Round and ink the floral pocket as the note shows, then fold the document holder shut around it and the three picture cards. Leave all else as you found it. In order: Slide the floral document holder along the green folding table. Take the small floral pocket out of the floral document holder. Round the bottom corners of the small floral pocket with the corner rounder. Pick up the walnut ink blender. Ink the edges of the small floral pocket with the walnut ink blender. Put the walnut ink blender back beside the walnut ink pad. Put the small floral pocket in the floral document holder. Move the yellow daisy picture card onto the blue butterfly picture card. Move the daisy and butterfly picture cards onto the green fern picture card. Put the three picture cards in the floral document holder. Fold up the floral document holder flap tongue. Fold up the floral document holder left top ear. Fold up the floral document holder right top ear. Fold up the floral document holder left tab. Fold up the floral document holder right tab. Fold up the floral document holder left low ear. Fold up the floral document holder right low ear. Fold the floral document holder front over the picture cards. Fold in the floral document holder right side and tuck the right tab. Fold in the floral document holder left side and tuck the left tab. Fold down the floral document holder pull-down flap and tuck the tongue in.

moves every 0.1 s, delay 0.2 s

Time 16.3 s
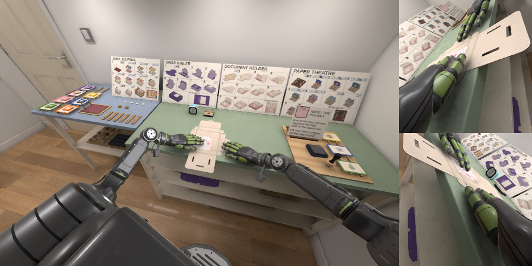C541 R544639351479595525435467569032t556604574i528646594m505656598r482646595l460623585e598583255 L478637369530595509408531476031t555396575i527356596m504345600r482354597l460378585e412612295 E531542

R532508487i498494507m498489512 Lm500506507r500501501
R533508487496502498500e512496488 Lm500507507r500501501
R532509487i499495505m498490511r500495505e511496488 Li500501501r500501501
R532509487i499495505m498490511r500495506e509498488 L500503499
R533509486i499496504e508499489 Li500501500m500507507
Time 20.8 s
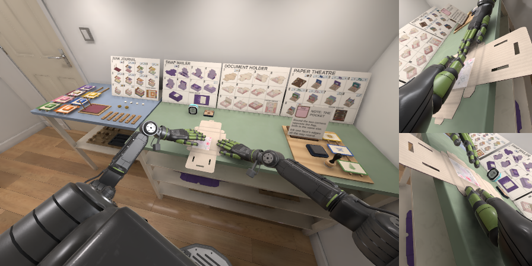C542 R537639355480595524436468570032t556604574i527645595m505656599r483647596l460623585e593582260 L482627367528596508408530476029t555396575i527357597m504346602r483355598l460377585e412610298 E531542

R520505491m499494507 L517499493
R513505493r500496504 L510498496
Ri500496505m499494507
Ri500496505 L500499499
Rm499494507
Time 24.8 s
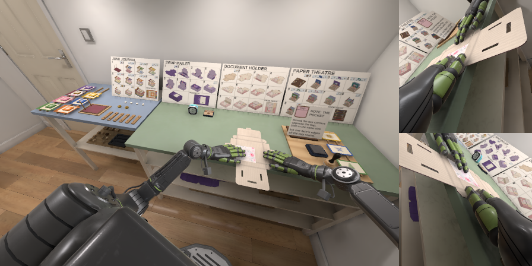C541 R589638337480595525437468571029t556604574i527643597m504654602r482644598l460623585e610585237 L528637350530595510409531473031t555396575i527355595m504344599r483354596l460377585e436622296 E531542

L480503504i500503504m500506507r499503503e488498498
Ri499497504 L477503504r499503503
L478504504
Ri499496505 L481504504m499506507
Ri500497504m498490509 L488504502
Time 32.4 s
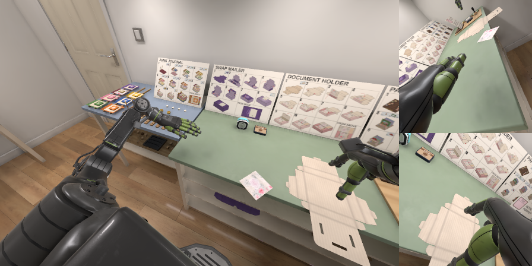C542 R595586300500600500552500585096t515488623i523602626m506606625r490540566l478539559e620541217 L471609367529596496406529516030t555396575i527357597m504347602r482355597l460377585e403595313 E531542

B510552529
B509546526
B508540522
B506531517
B504522512
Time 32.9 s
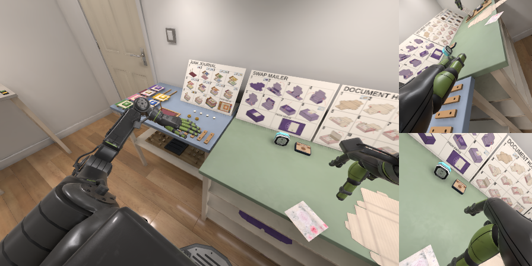C542 R595585300500600500552500585096t515488623i523602626m506606625r490540566l478539559e622541214 L472609366529596495406529516030t555396575i527357597m504347602r482355597l460377585e405595312 E531542

B502513508
hold
hold
hold
hold
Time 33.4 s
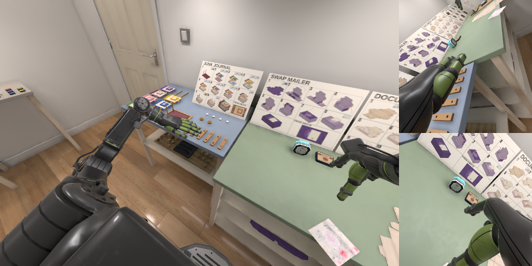C542 R596585300500600500552500585096t515488623i523602626m506606625r490540566l478539559e624541212 L472609366529596496406529516030t555396575i527357597m504347602r482355597l460377585e407595312 E531542

hold
hold
R500499498 E498500
E482501
E452502
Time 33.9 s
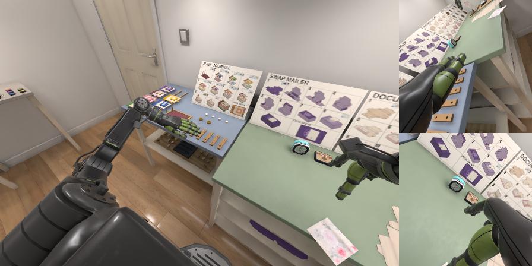C542 R595585300500600500552500585096t515488623i523602626m506606625r490540566l478539559e623541213 L472609367529596496406529516030t555396575i527357597m504347602r482355597l460377585e407595312 E531542

E418504
E390505
E378506
E384505
E407504
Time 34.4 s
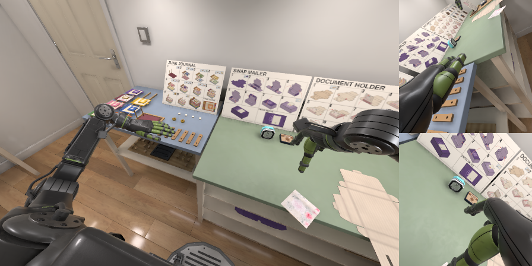C542 R565585331500600500520500598096t515488623i523602626m506606625r490540566l478539559e621541258 L426609351529596506406529483030t555396575i527357597m504347602r482355597l460377585e384594277 E511543

E441503
hold
hold
hold
hold
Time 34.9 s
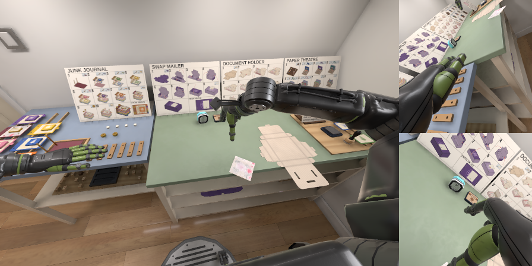C544 R521585350500600500480500598096t515488623i523602626m506606625r490540566l478539559e601540305 L385609315524596516420529448030t555396575i527357597m504347602r482355597l460377585e374594231 E488544

hold
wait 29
R492505521500499500500t500506501i500499500m500496500
R484511543500498500500t500517501i500490500m500487500
R480514552500498500500m500487500
R480513551500498500500t499512500i500493499m500487500e469505521
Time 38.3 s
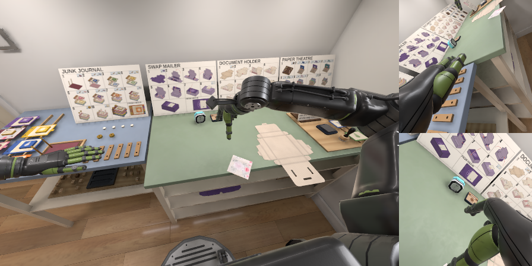C543 R518586357500600500479500598096t515491624i523600626m506604625r490540566l478539559e595542310 L384608314524596517420529447030t555396575i527357597m504347602r482355597l460377585e374594231 E488544

R480512550501498500500m500495500e466503520
R481512550501498501500i500496499m500495500
R481513551501498501500i500496500
R481513551501498500500t500502500i500501500m500499500
R481513549501498500500t501500500i501499500m500499500
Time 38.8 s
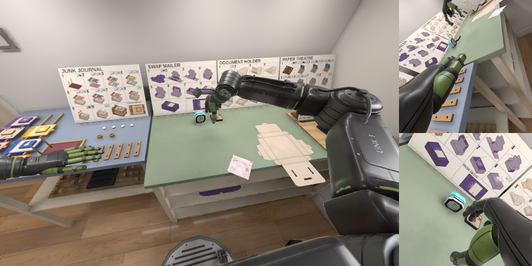C544 R507594384500600499475501597067t515506624i523589625m506589625r490540566l478539559e577545321 L385608314524596517420529447030t555396575i527357597m504347602r482355597l460377585e375594230 E488544

R482511546502498501500
R489507530t500499500
R496502512i500499500
R501498502
R502499499501500500500
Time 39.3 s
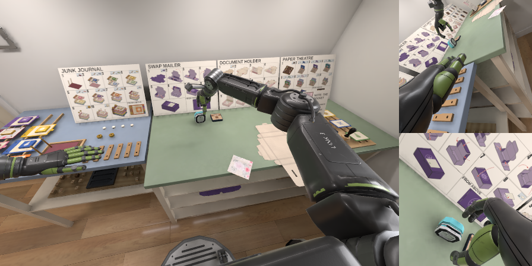C544 R499600405500600499472501596066t515507624i524588625m506587625r490540566l478539559e558550325 L385609314524596516420529447030t555396575i527357597m504347602r482355597l460377585e375594229 E488544

Rt500504500i500496500m500497500
R498508503t500506500i500494500m500495500e493501501
R494517507m500492500
R494521506t500505500i500495500m500495500
R497520503t500505500i500495500m500495500
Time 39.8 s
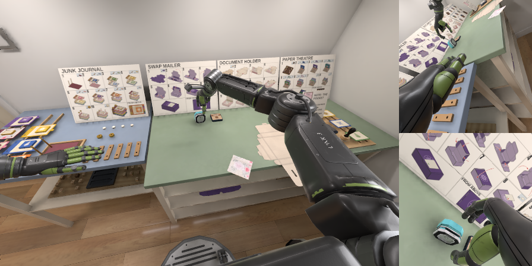C544 R498602407500600500472500596058t515511624i524583625m506583625r490540566l478539559e555551326 L385609314524596517420529447030t555396575i527357597m504347602r482355597l460377585e375594230 E488544

R500517501i500495500m500496500
R501516499t500501500i500499500m500499500 L502498499
R501516499t500510499i499495500m500495499r500501498l501500499
R501516499t500502500i500499500m500499500r500500499l501500500
R501511499t500510499i499494499m500495499r500500498l500500499
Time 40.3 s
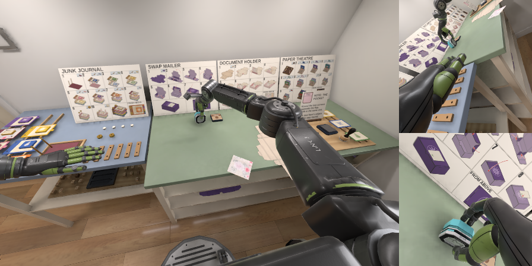C544 R496613408500600500472500596046t515516624i524577625m506577625r490540566l478539559e552557326 L385609314524596517420529447030t555396575i527357597m504347602r482355597l460377585e375594230 E488544

Rt500497501i500501500m500501501r500500501l500500501
hold
Rt500494501i501503501
Rt500497500
Rt500499500
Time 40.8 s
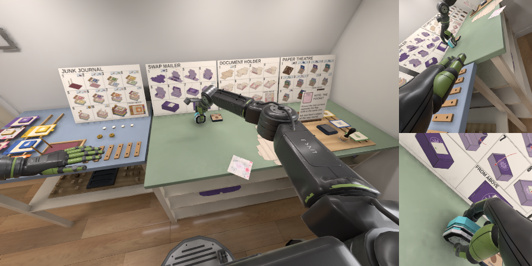C544 R496617408500600500472500596042t515519625i523575625m506575626r490540566l479539560e552559325 L385609314524596517420529447030t555396575i527357597m504347602r482355597l460377585e375594230 E488544

hold
R501498500
hold
R501498499
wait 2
Rt500506500i499494500m500494500
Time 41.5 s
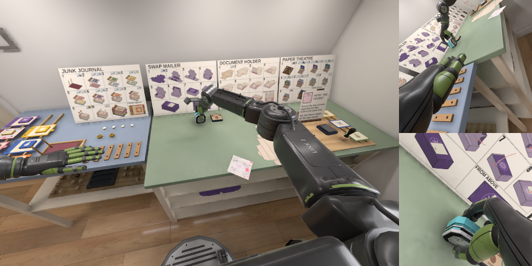C544 R496617408500600500472500596044t515517625i524577626m506576626r490540566l479539560e552558325 L385609314524596517420529447030t555396575i527357597m504347602r482355597l460377585e375594230 E488544

hold
Rt500506500i500493500m500494500
Rt500500499i500493500m500500499
Rt500504499i500497499m500498499
Rt501509498i499497498m500496498r500500497l500500498
Rt501512498m500495499l501500497
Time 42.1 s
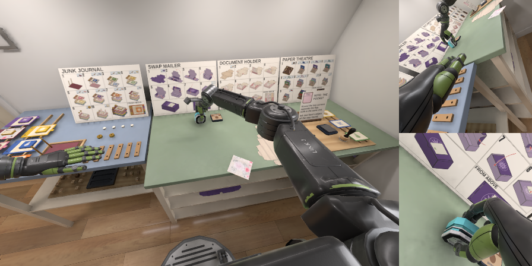C544 R496617408500600500472500596035t515520625i524570626m506571625r490540566l479539560e552558325 L385609314524596517420529447030t555396575i527357597m504347602r482355597l460377585e375594230 E488544

Rt501510498i499497499m500496499r500500497
Ri500496499r500500497l501501497
Rr500500497
Rr500500497l500500498
R501494498r500500497l500500498
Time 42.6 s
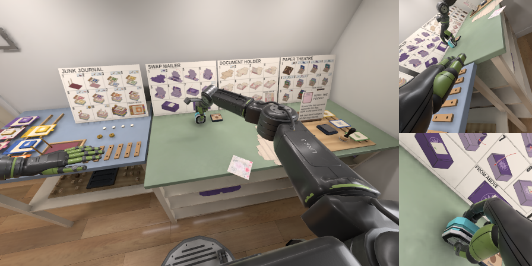C544 R496617408500600500472500596033t515522624i524571625m506571625r490540562l479540556e552559325 L385609314524596517420529447030t555396575i527357597m504347602r482355597l460377585e375594230 E488544

R502483497
R504472493r500501497l500501498
R508466486e522479499
R515467477500501500500
R523474465m500495499r500501499l500501498
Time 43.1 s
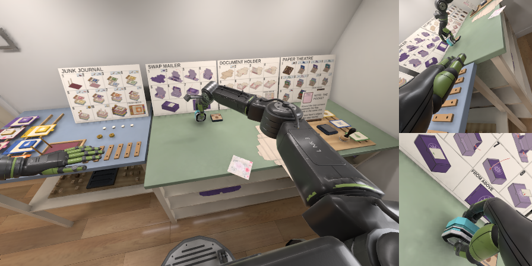C544 R497609406500600501472500596033t515522624i524571625m506571625r490541558l478540553e558553325 L385609314524596516420529447030t555396575i527357597m504347602r482355597l460377585e375594229 E488544

R528479457499502500500
R530483454499503500500
R530483453499503501500i499496500r499501499
R530484453499502500500e544491478
R530483453499502500500e541491476
